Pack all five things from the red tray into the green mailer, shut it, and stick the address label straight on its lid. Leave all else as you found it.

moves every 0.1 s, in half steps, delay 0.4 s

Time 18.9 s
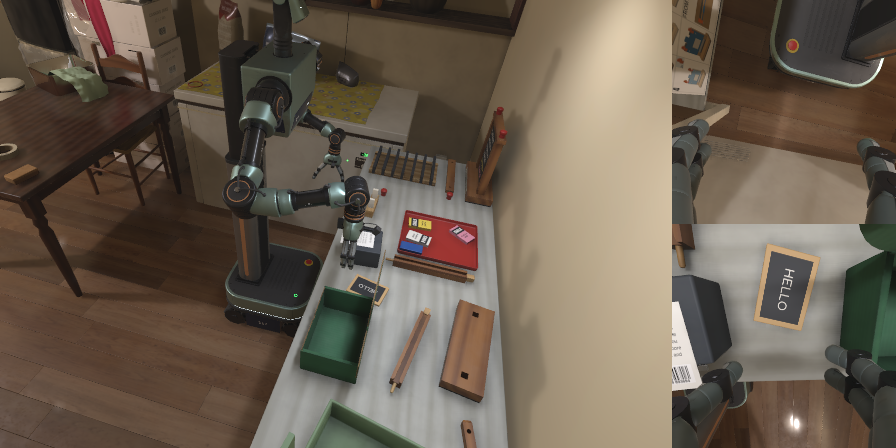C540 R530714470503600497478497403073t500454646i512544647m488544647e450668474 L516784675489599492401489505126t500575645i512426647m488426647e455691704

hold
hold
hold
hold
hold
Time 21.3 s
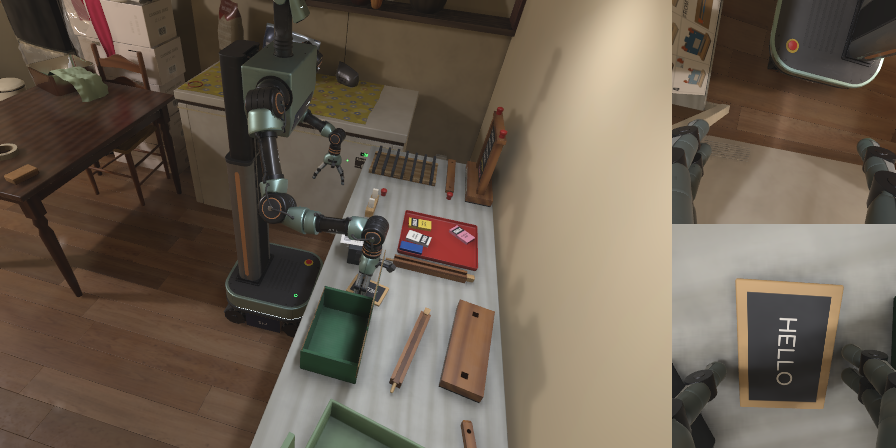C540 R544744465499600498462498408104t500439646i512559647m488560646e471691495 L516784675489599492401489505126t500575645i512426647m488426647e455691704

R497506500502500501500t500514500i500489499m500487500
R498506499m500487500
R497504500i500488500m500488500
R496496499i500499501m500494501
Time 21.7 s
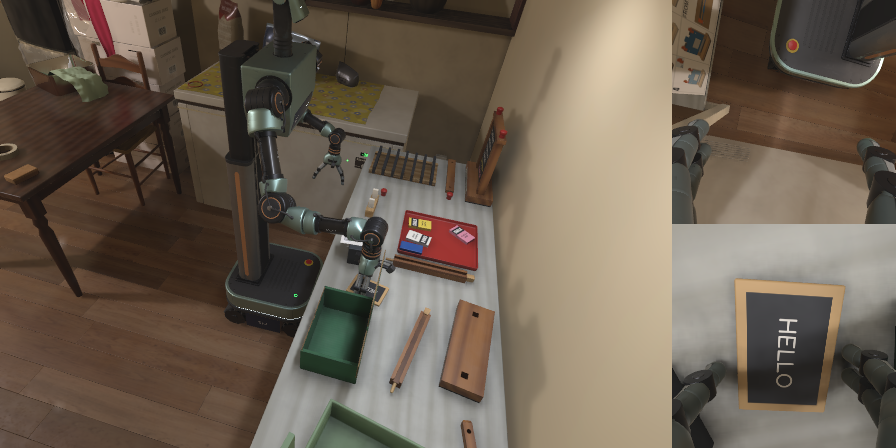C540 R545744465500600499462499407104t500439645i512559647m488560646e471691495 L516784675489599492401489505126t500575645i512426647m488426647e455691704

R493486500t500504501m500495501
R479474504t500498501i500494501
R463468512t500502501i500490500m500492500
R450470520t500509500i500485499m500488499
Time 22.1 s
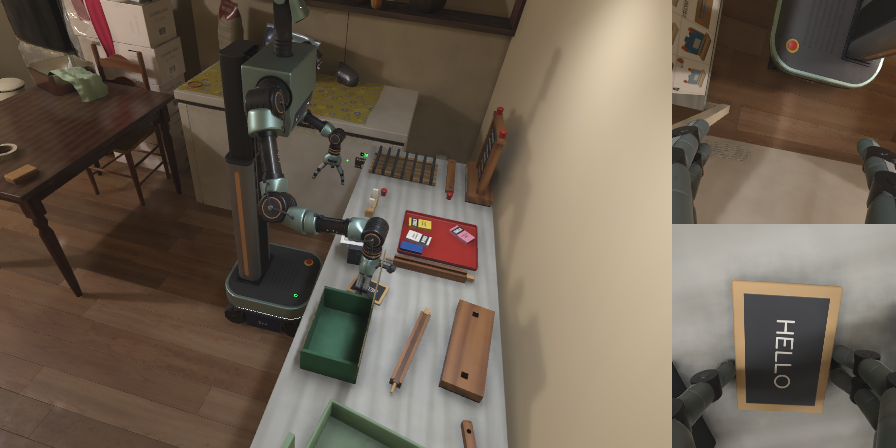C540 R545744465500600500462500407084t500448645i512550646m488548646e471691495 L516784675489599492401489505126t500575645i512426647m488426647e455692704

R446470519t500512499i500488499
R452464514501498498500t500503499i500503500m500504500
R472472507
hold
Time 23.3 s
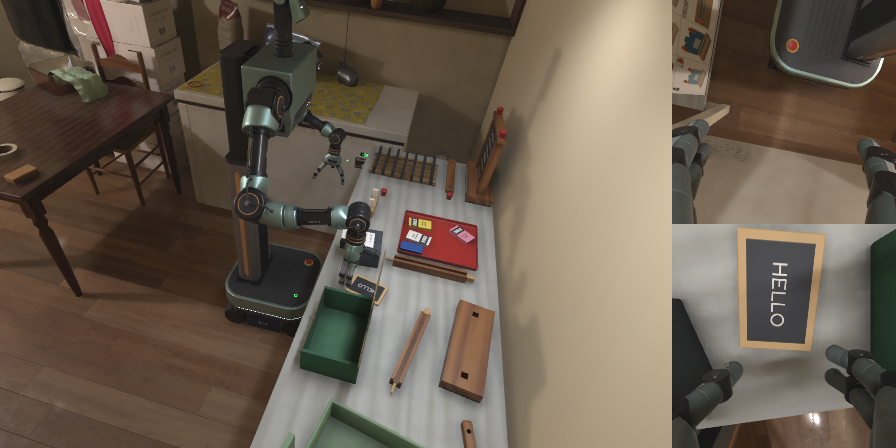C540 R532734468500600499463499407073t500454645i512545647m488545647e454684485 L516784675489599492401489505126t500575645i512426647m488426647e455691704

R523514492
R524512491500502500500m500501500
R524510491
R520510490
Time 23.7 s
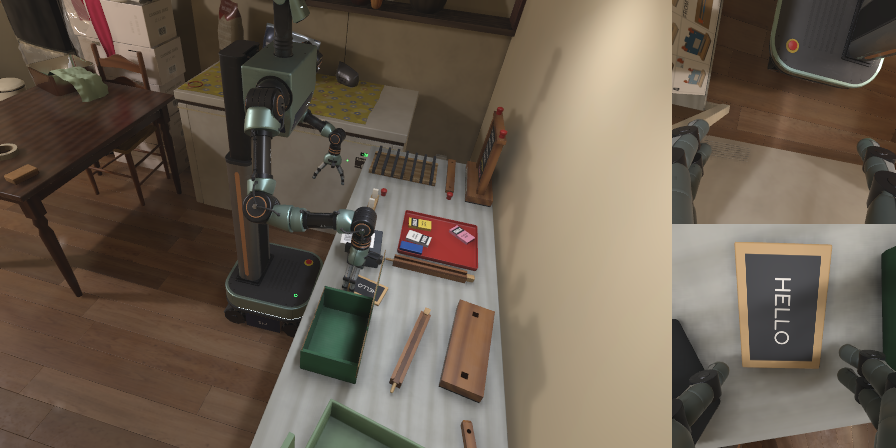C540 R537738468500600499459499409099t500441645i512557647m488557647e460688489 L516784675489599492401489505126t500575645i512426647m488426647e455691704

R515514494
R508516496
R504518498
R502510501
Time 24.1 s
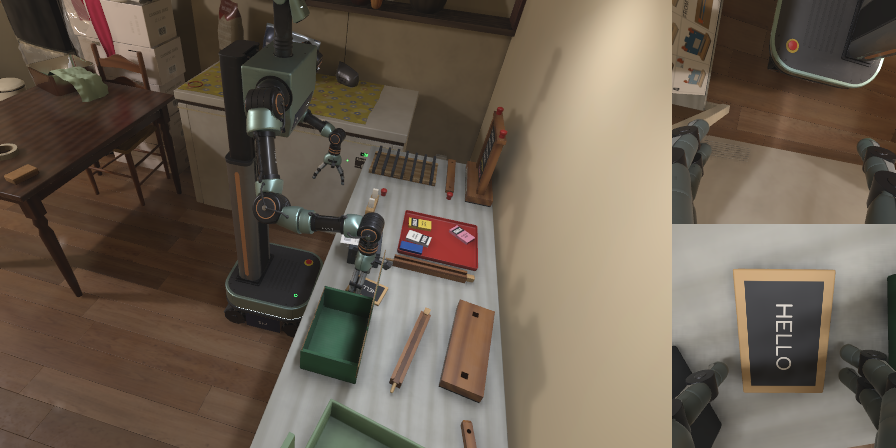C540 R542741466500600500458500409100t500441646i512557647m488558647e467690492 L516784675489599492401489505126t500575645i512426647m488426647e455691704

hold
R500508500
hold
hold
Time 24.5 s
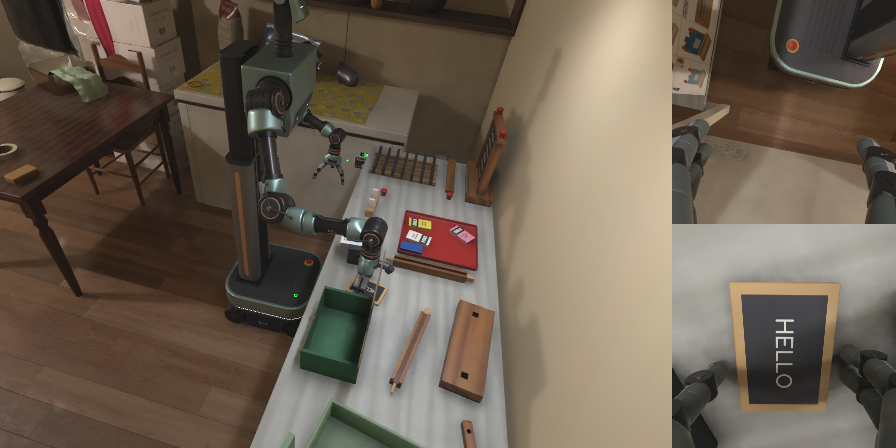C540 R544744465500600499458499409100t500441645i512558647m488558647e470691494 L516784675489599492401489505126t500575645i512426647m488426647e455691704

Rt500505500i500496500m500495500
Rt500512500i500488500m500488500
hold
Rt500511500i500489500m500489500
Rt500503501i500498501m500497501
Rt500508501i500494501m500494501
Rt500512501i500491501m500491501
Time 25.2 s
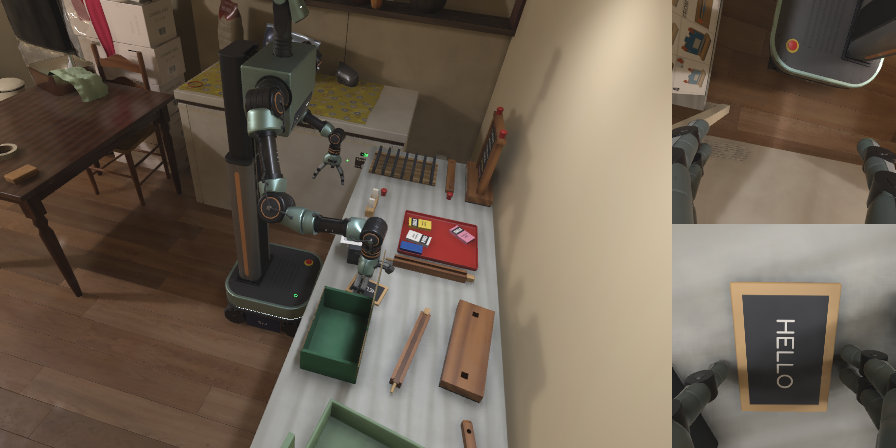C540 R544744465500600499458499409097t500442645i512556646m488557646e471691494 L516784675489599492401489505126t500575645i512426647m488426647e455692704

hold
Rt500513500i500489500m500489500
Ri500488500
hold
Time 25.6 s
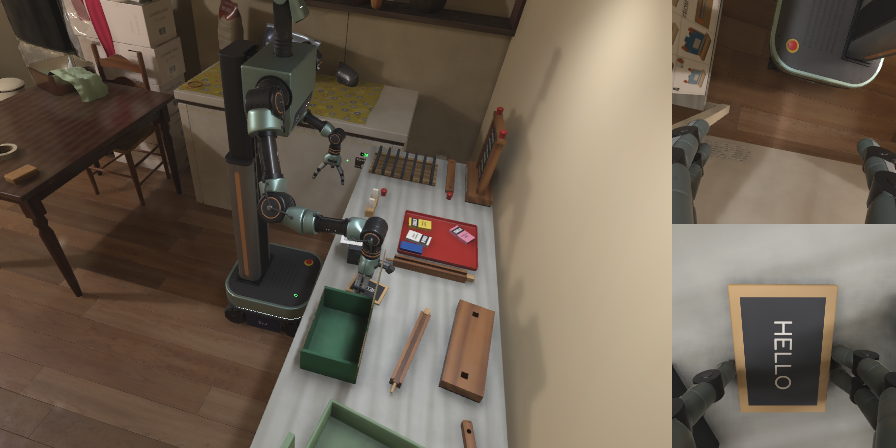C540 R544744465500600499458499409084t500448646i512549647m488550646e471691494 L516784675489599492401489505126t500575645i512426647m488426647e455692704

R496506502t500513500m500490500
R496498502
R494488501
R486480505
R474472511
R460474517
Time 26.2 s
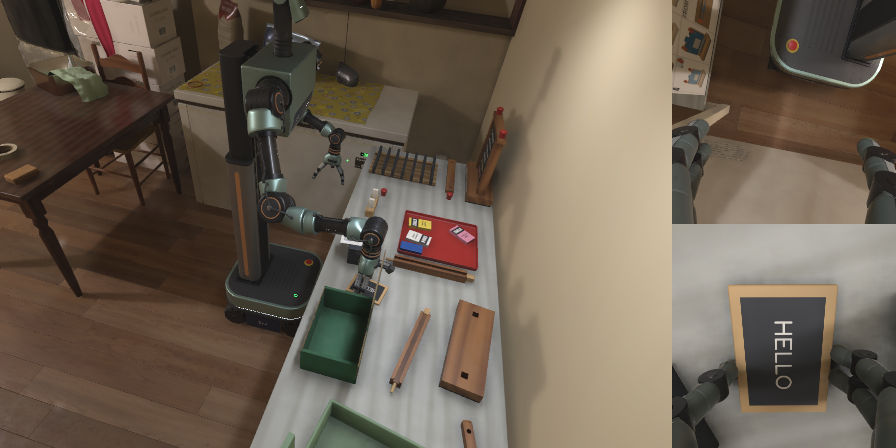C540 R544744465500600499458499409080t500450646i512548647m488548647e471691495 L516784675489599492401489505126t500575645i512426647m488426647e455692704

R448474519
R447468517500498500500
R450458513500496500500
R462442504500490500500
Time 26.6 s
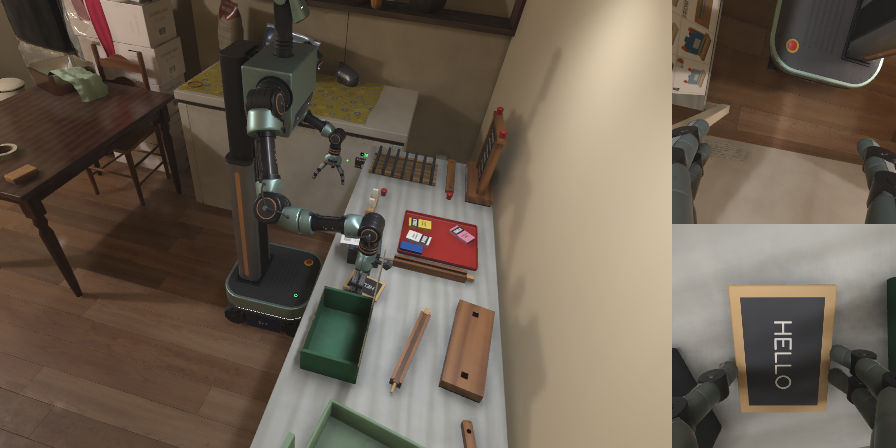C540 R541740466500600499458499409080t500450646i512548647m488547647e467690493 L516784675489599492401489505126t500575645i512426647m488426647e455691704

R474426495498486499500
R484418488500486497500
R484418481500486497500
R483428460498486499500
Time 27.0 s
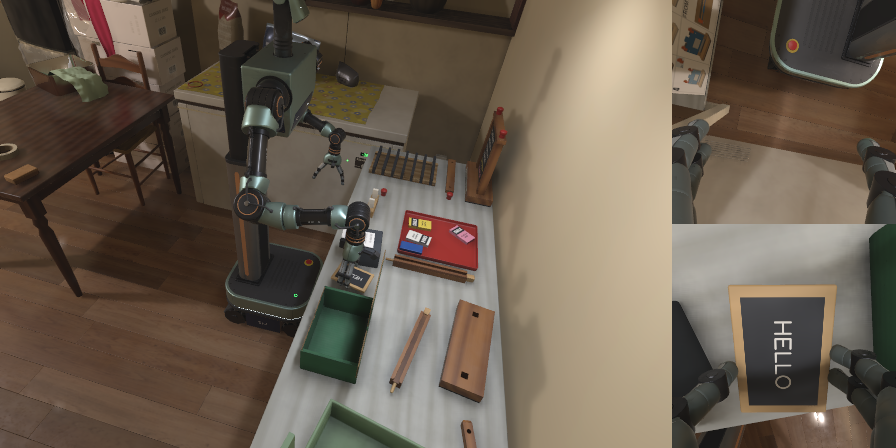C540 R530733469500600499460499408080t500450646i512548647m488547647e454684485 L516783675489599492401489505126t500575645i512426647m488426647e455691704

R480446437498488499500
R479470414
R482492398
R482506388
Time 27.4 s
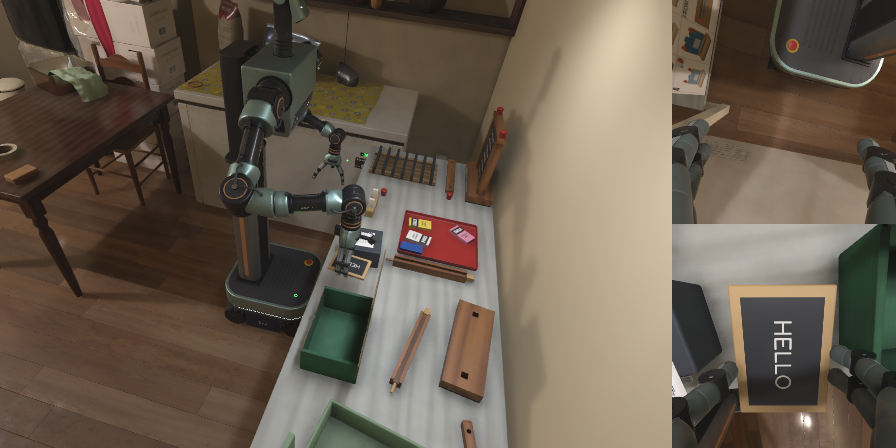C540 R527717466502600497470498405080t500450646i512548647m488547647e447666473 L516784675489599492401489505126t500575645i512426647m488426647e455691704

R483510390498498499500
R482508391
R483508397
R486508419
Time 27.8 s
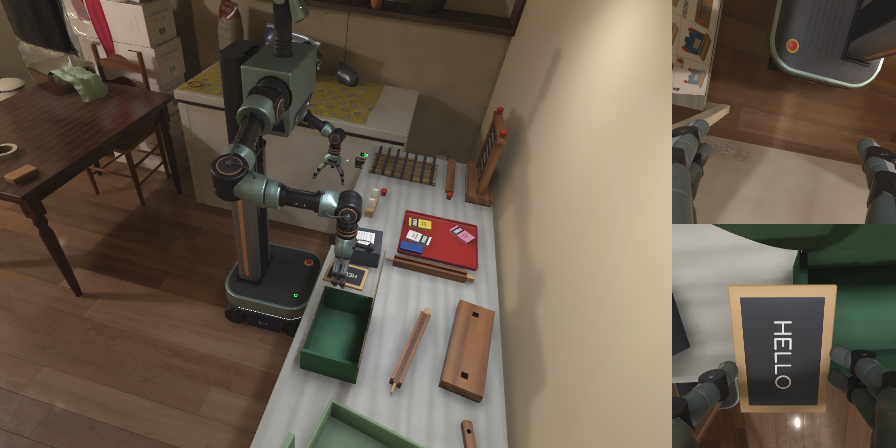C540 R523712447503600497474498404080t500450646i512548647m488547647e444646467 L516784675489599492401489505126t500575645i512426647m488426647e455691704

R489506439
R493502470
R497498490
hold
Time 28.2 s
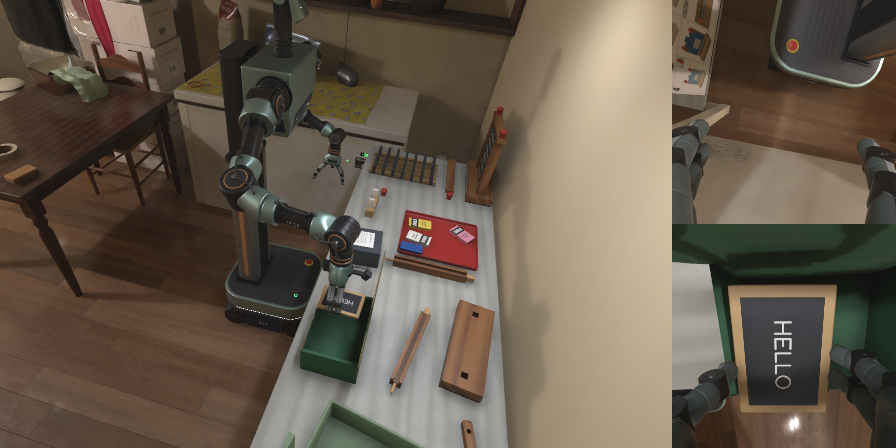C540 R519714424503600497475498403080t500450646i512548647m488547647e450656469 L516783674489599492401489505126t500575645i512426647m488426647e455691704

hold
hold
hold
R499496504
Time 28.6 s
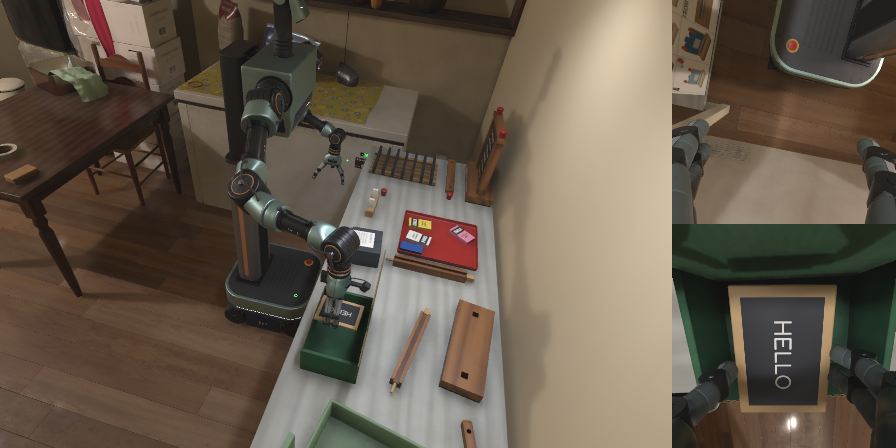C540 R518715418503600497475498403080t500450646i512548647m488547647e455660470 L516783675489599492401489505126t500575645i512426647m488426647e455691704

hold
hold
R498496503
hold
hold
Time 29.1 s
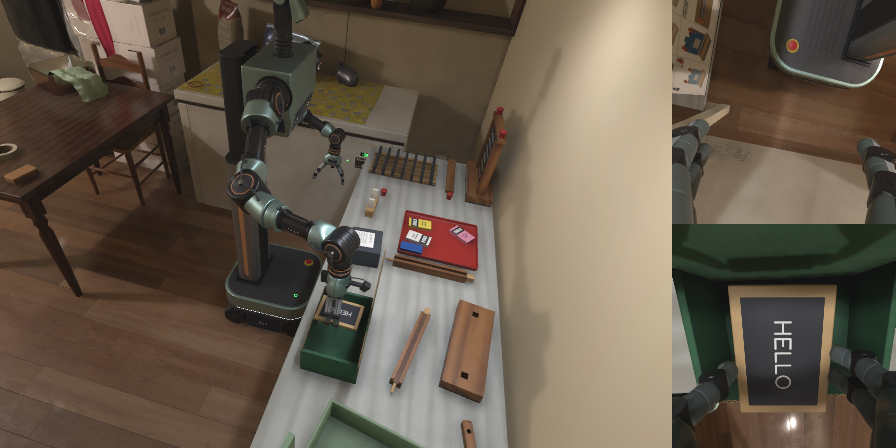C540 R518715418503600497475497403080t500450646i512548647m488547647e455660470 L516784675489599492401489505126t500575645i512426647m488426647e455691704

R500520503
R500544503
R502562501
R500566500500502500500
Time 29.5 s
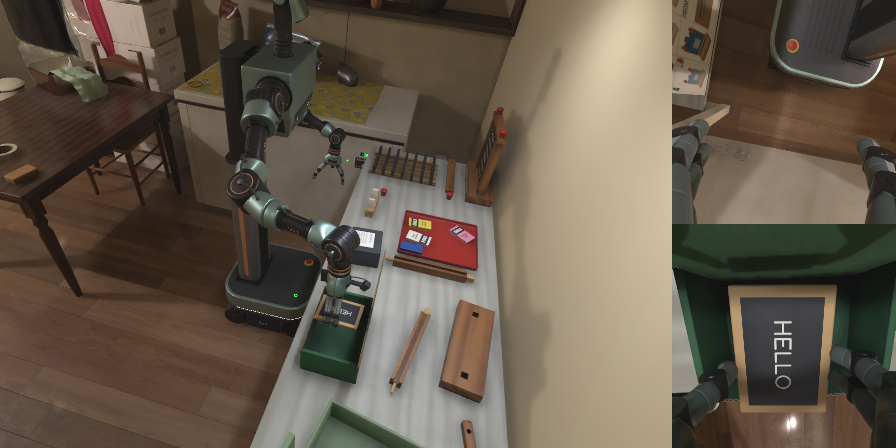C540 R518715418503600497475497403080t500450646i512548647m488547647e455659470 L516784675489599492401489505126t500575645i512426647m488426647e455691704

R502566501
R502564501
R502552501500500500500
R500542503
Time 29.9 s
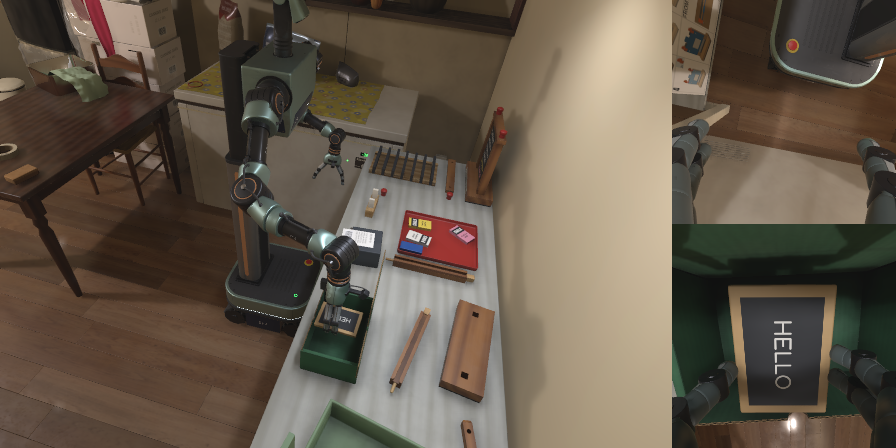C540 R519725418503600497475498403080t500450646i512548647m488547647e457664472 L516784675489599492401489505126t500575645i512426647m488426647e455691704

R500530503
R500524503
R499512502
hold
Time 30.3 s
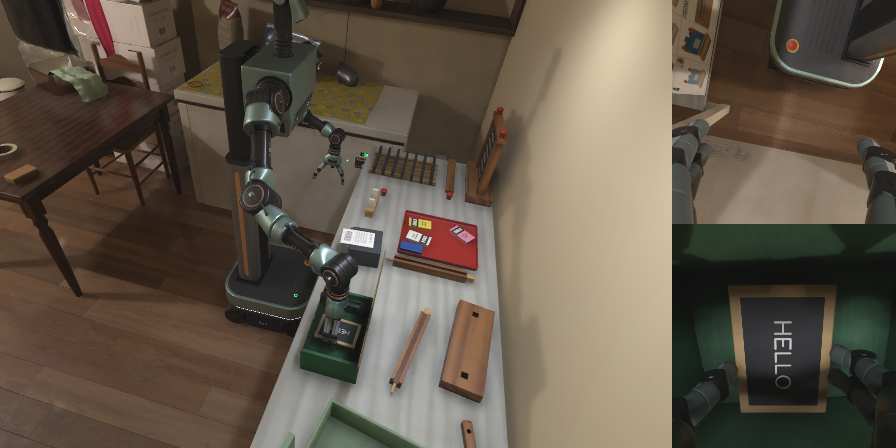C540 R519738418503600497474498404080t500450646i512548647m488547647e461671476 L516784675489599492401489505126t500575645i512426647m488426647e455691704

R499496502
hold
hold
hold
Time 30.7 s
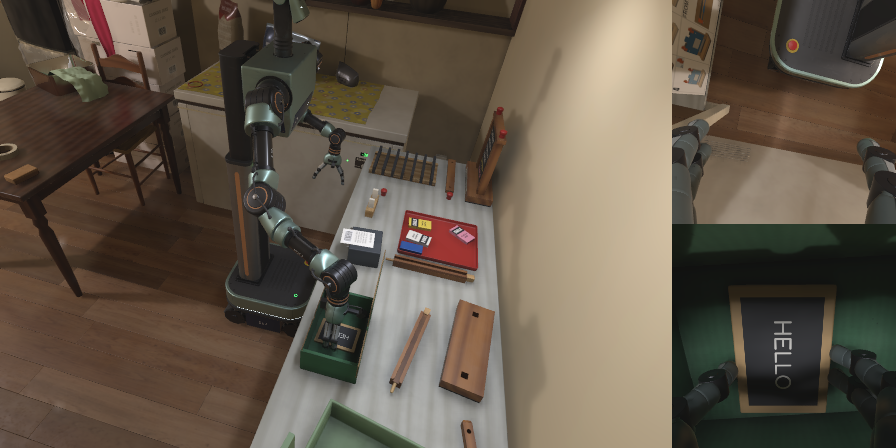C540 R519743418503600497474498404080t500450646i512548647m488547647e464673477 L516784675489599492401489505126t500575645i512426647m488426647e455691704

Rt500507500i500494500m500495500
Rt500500499i500500501m500500501
Rt500498500i500502500m500502500
Rt500497500i500503500m500503500
Rt500496501i500504500m500504500
Rt500494500i500507500m500508500
hold
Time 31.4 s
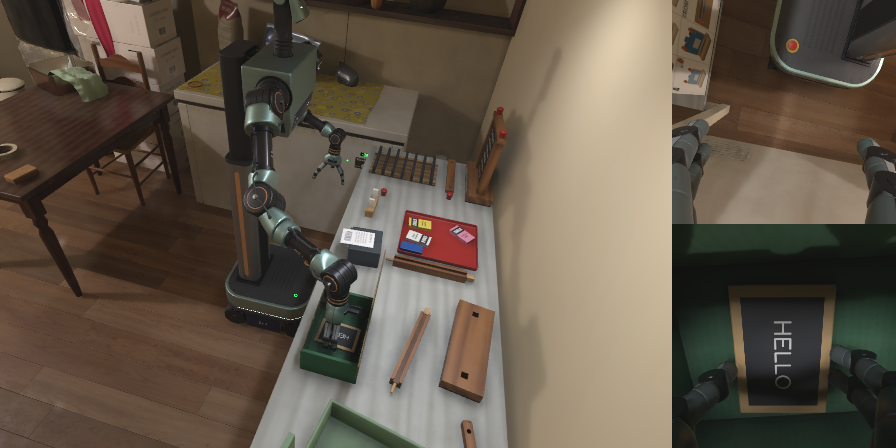C540 R520743418503600497474498404082t500449646i512548647m488547647e464673477 L516784675489599492401489505126t500575645i512426647m488426647e455691704

hold
hold
hold
R499486502
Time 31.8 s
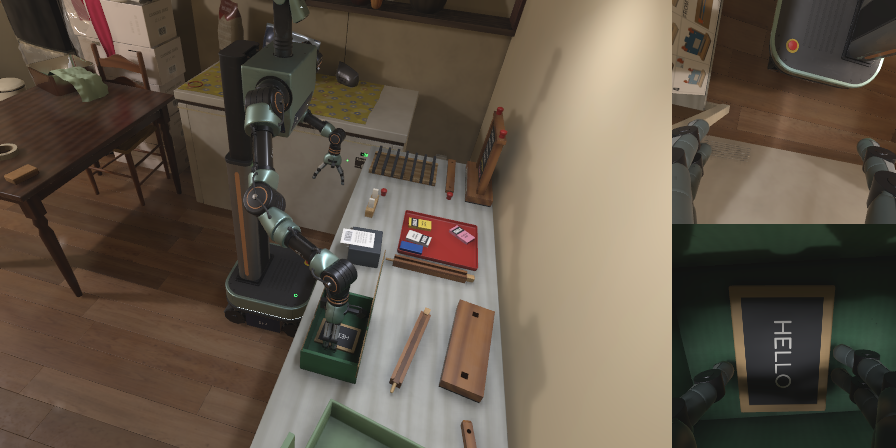C540 R520743418503600497474498404091t500445646i512553647m488552647e464673477 L516784675489599492401489505126t500575645i512426647m488426647e455691704

R496464502
R494438501
R493416502
R497404508
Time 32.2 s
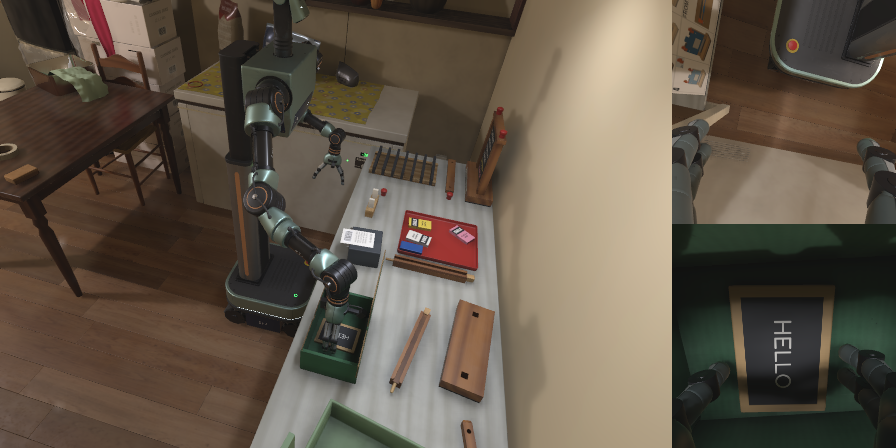C540 R519743418503600497474498404097t500442646i512556647m488556647e464673477 L516784675489599492401489505126t500575645i512426647m488426647e455691704

R498398516501502498500
R505416536498504496500
R515448569495508494500
R524476594493512492500
